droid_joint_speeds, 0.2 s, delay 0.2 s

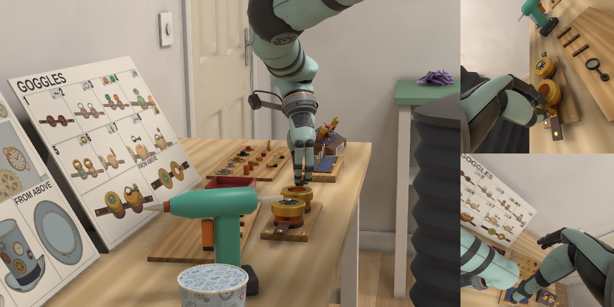R joints 123 43 -92 116 -124 89 -104, 405 0 407, 0 0 -100, 100 0 0, 81, tips 13 -10 103, 18 89 104, 3 90 105. L joints 70 14 -89 67 134 -127 -112, 374 64 62, 0 0 -100, 70 -72 1, 5, tips 14 -30 104, 21 -49 106, 5 -47 105. Torso joints 363. Camera -214 1082 374, 57 -79 -22, -81 -58 -3

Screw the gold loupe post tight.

[0.00, 0.00, 0.00, 0.01, 0.00, 0.00, 0.00, 0.00, 0.000, 0.000, 0.000, 0.000, 0.000, 0.000, 0.000, 0.000, 0.000, -0.12, 0.25, 0.18, -0.05, 0.19, 0.57, 0.69, 0.88, 0.000, 0.000, 0.000, 0.000, 0.000, 0.000, 0.000, -0.007, 0.001, 0.000]
